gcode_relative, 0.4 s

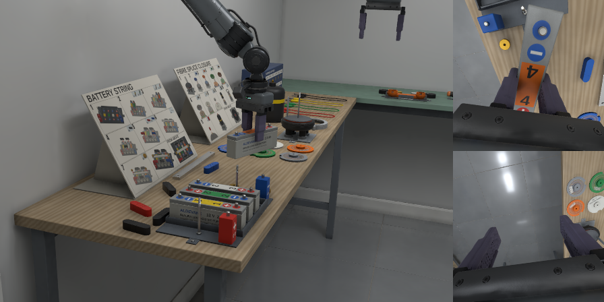R 320 18 423, 0 0 -100, 0 100 0, 94. L 28 306 153, 0 0 -100, 39 92 0, 34. Base. Camera -1301 -91 516, 90 32 -29, 34 -94 3

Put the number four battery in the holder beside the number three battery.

T2 G91 G1 X-53.5 Y4.8 Z-0.6 A0.3 B0.1 C42.9 S23.7
